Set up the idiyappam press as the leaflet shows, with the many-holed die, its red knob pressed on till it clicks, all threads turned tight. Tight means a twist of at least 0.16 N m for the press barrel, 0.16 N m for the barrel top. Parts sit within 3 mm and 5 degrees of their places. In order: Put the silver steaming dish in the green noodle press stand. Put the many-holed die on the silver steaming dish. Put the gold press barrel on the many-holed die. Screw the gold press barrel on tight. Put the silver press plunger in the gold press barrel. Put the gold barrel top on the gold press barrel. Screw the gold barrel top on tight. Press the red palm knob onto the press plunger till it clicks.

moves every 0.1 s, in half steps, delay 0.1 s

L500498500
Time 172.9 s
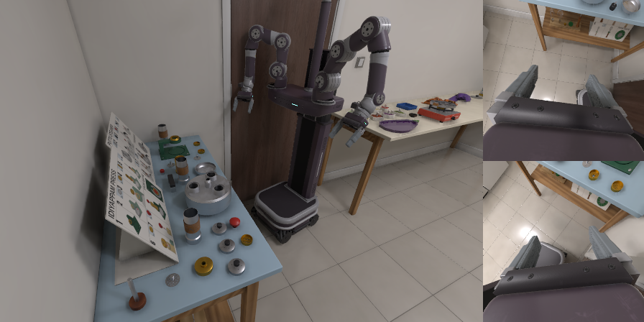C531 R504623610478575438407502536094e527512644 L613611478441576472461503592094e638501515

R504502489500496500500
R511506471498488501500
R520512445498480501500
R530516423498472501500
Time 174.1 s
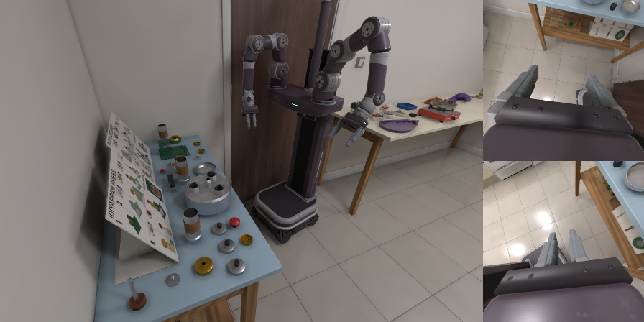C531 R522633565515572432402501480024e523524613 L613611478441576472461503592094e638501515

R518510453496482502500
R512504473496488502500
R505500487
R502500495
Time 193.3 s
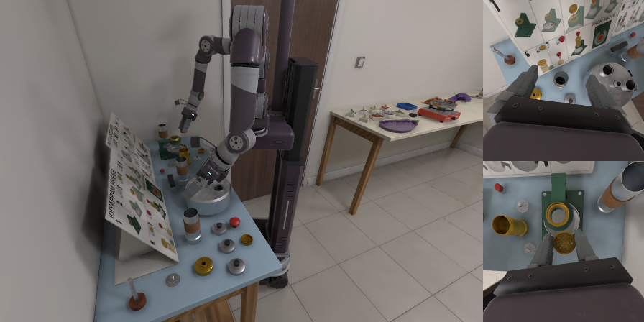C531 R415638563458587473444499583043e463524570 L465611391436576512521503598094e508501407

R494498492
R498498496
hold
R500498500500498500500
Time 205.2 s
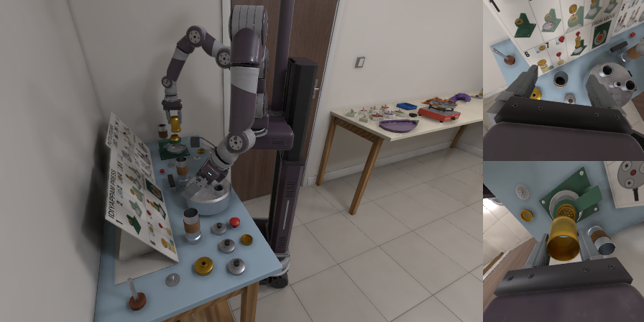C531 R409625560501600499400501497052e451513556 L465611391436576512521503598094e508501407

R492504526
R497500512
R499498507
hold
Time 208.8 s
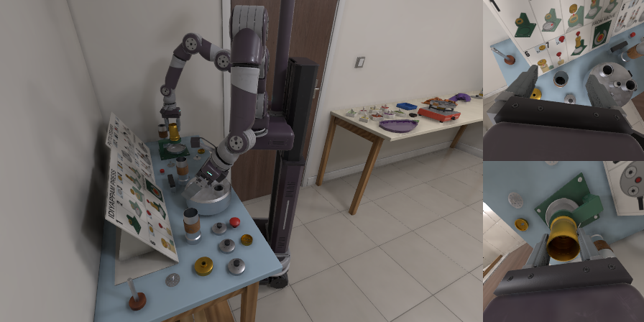C531 R406635555500600500400500498052e446521553 L466611391436576512521503598094e508501407

R501498502500504500500
R503498501500536500500
R503500501500572500500
R503500501502590499500
R501500502502594499500
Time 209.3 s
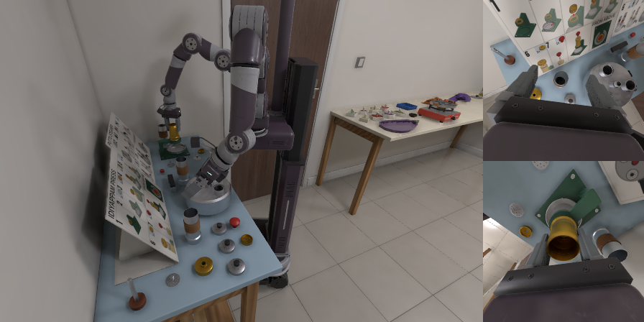C531 R406635555500600500403500525052e446521553 L465611391436576512521503598094e508501407

R501502502502594499500
R501500502502594499500
R501500502502594499500
R501500502502590499500
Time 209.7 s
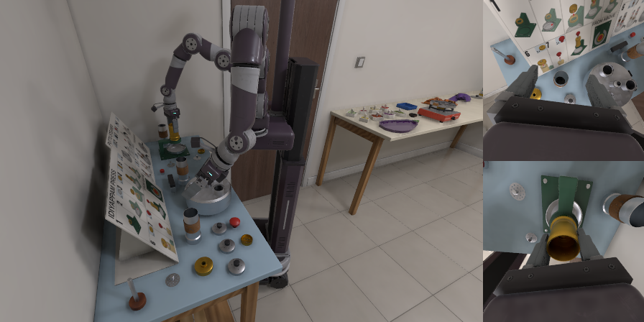C531 R406635555500600500444500583052e446521553 L466611391436576512521503598094e508501407

R502500504502558499500
R502500504502522499500
hold
hold
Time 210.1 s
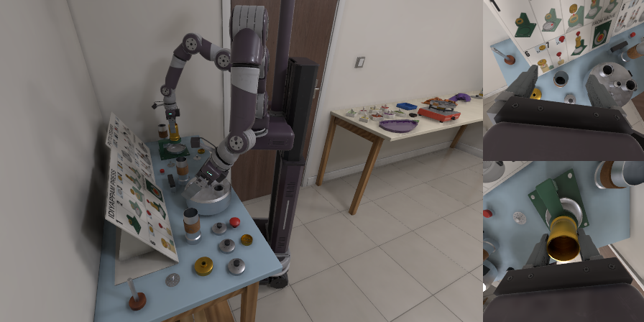C531 R406635555500600500484500599052e446521553 L466611391436576512521503598094e508501407

R501496502500500500500
hold
hold
hold
R503496501
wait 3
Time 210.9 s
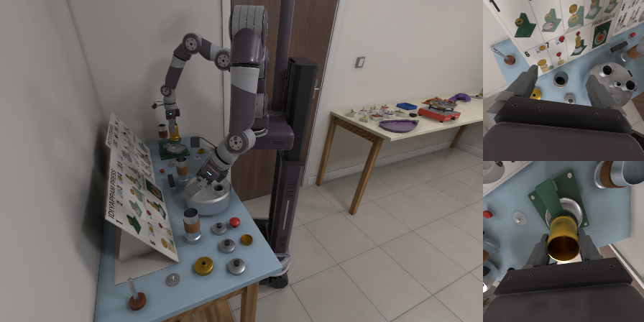C531 R406635555500600500485500599052e446521553 L465611391436576512521503598094e508501407

hold
R501500502500498500511
R502502504502490499500
R503502503502452499500
R503500501500412500500
R501498502497394499500
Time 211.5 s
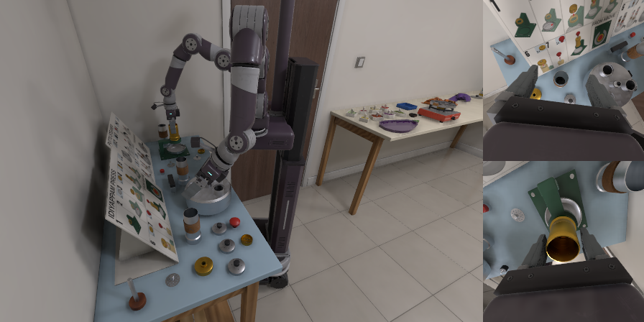C531 R406635555500600500477500597063e446521553 L466611391436576512521503598094e508501407

R501498502497390499500
R503500501500390500500
R503498501500390500500
R503498501498390501500
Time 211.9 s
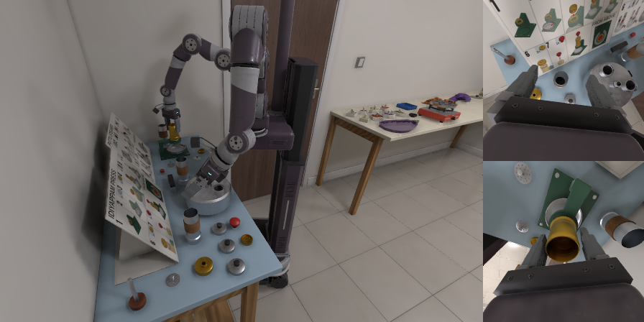C531 R406635555500600500410500543063e446521553 L465611391436576512521503598094e508501407

R503498501497390499500
R503498503499390498500
R503498501500388500500
R501498502498390501500
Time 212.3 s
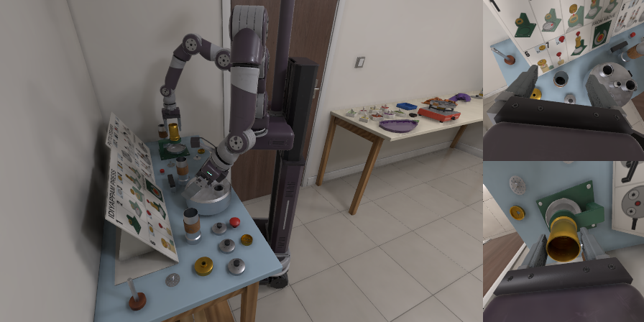C531 R406635555501600500408501462063e446521553 L465611391436576512521503598094e508501407

R503498501498390501500
R503498501500390500500
R503498501500390500500
R503498501499390498500
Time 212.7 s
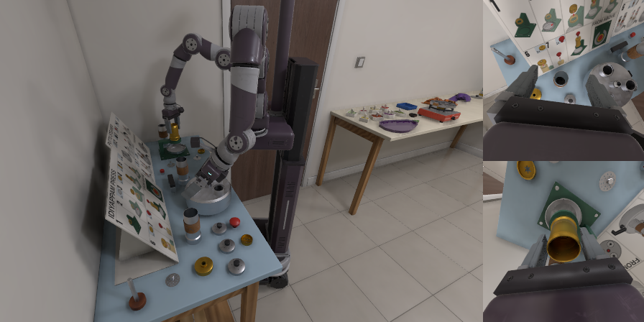C531 R406635555500600500466500406063e447521553 L465611391436576512521503598094e508501407

R503498503499390498500
R501498502500390500500
R501498502498390501500
R503498501498390501500
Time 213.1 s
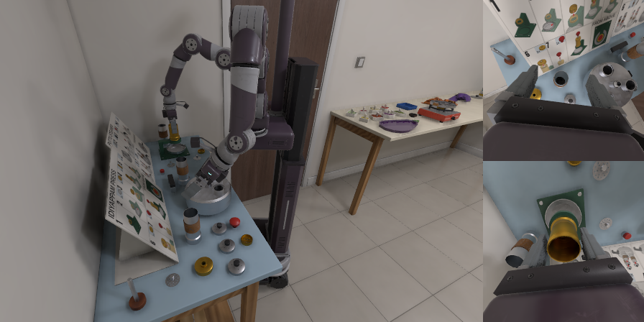C531 R406635555500600500547500412063e447521553 L465611391436576512521503598094e508501407

R503498501500390500500
R503498501500390500500
R501498502500390500500
R501498502500390500500
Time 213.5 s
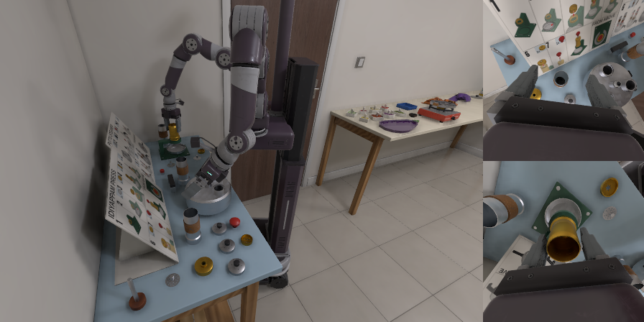C531 R406635555500600500597500476063e447521553 L465611391436576512521503598094e508501407

R503498501498390501500
R503498501498390501500
R503498503500390500500
R501498502500390500500
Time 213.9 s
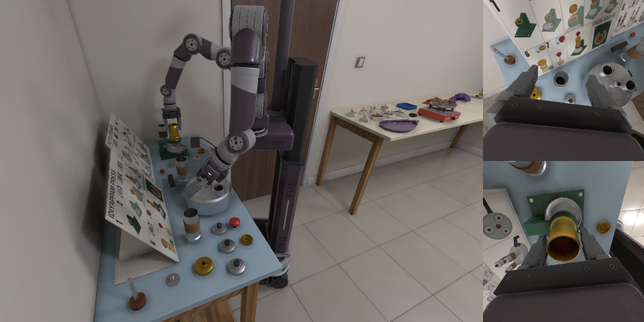C531 R406635555500600500583500555063e447521553 L465611391436576512521503598094e508501407

R501498502497398499500
R503498501500436500500
R503498501500478500500
R503498501
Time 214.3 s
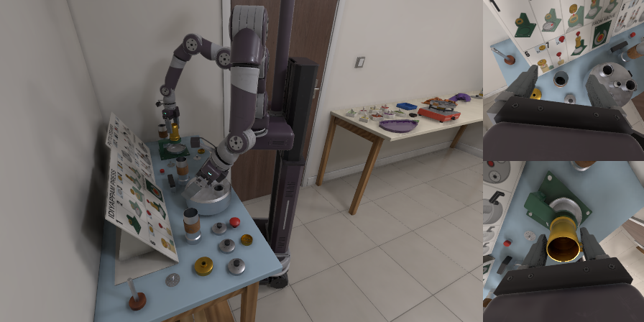C531 R406635555500600500529500596063e447521553 L465611391436576512521503598094e508501407

hold
R503500503500500500475
hold
R503498501500510500500
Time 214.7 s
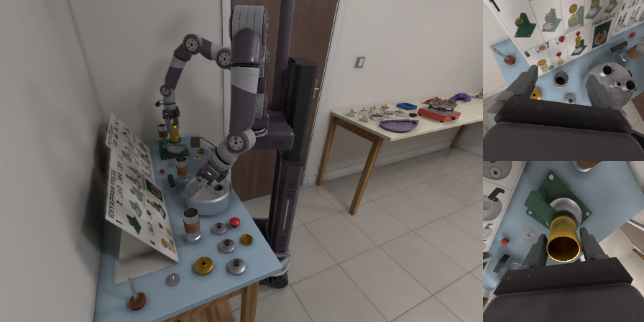C531 R406635555501600500527500596052e447521553 L465611391436576512521503598094e508501407

R503500501501548502500
R503500501501588502500
R503502503500606500500
R503502503502610499500
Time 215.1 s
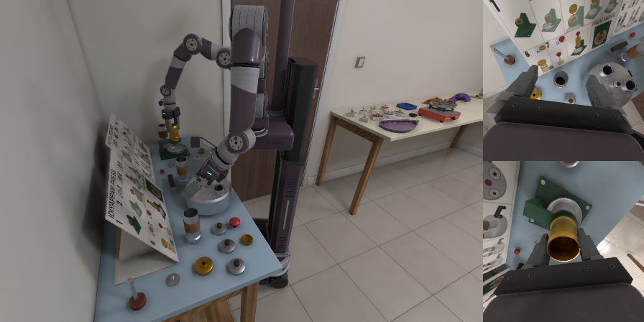C531 R406635555500600500559500581052e447521553 L465611391436576512521503598094e508501407

R503502503502610499500
R503502503502610499500
R503504501502610499500
R502504504502610499500
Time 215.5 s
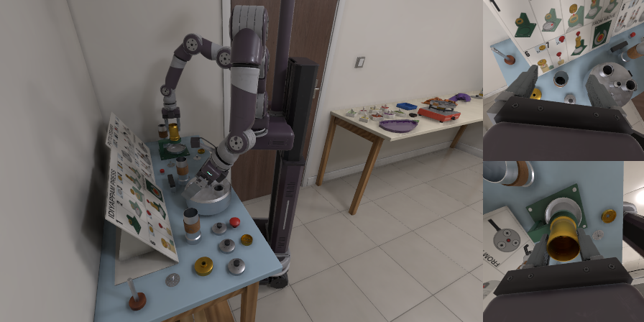C531 R406635555500600500598500521052e447521553 L466611391436576512521503598094e508501407

R502502504502610499500
R502502504502610499500
R502502504502610499500
R502504504501610497500
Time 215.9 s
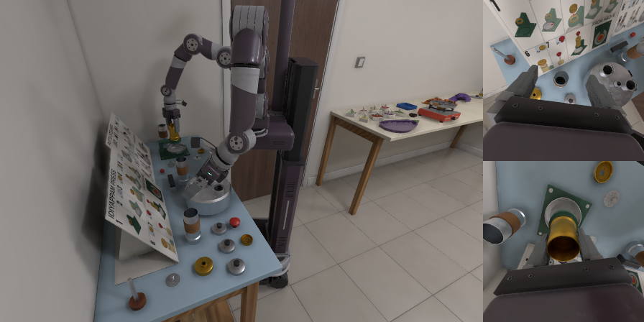C531 R406635555499600499581500442052e447522553 L466611391436576512521503598094e508501407

R502502504501610497500
R502502504501610497500
R502504504501610497500
R502504504501610497500
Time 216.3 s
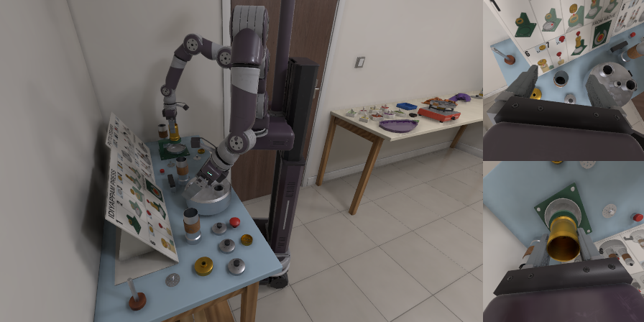C531 R406635555499600500501500400052e447522553 L466611391436576512521503598094e508501407

R502504504501610497500
R502504504501610497500
R502504504501610497500
R502504504499610498500
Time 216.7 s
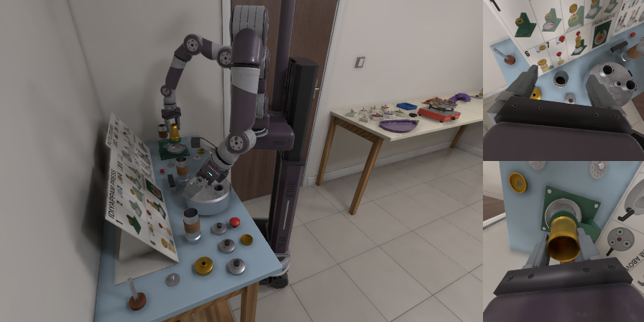C531 R406635555499600500427500432052e447522553 L466611391436576512521503598094e508501407

R503504503499610498500
R503504503499610498500
R503502503500610500500
R503504503500610500500
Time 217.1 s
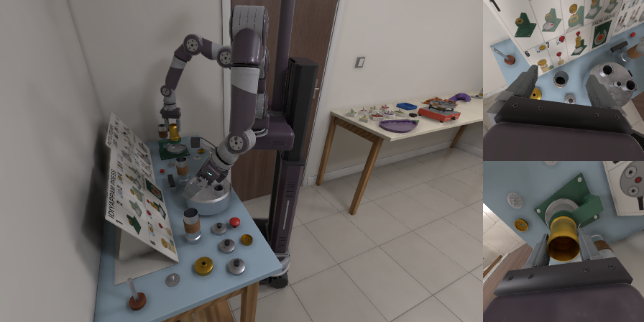C531 R406635555499600500400499509052e447522553 L466611391436576512521503598094e508501407

R503504503500610500500
R503504503500610500500
R503504503502610499500
R503504503502602499500
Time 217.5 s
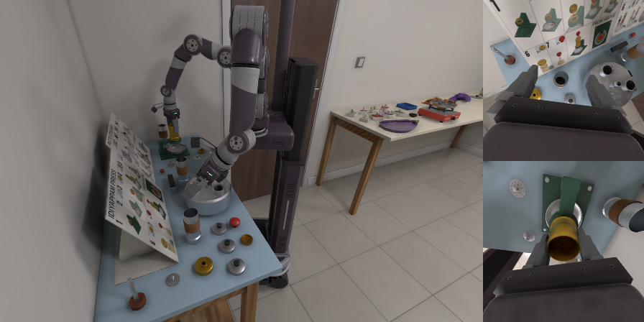C531 R406635555500600500440500580052e447522553 L466611391436576512521503598094e508501407

R503504503500564500500
hold
hold
hold
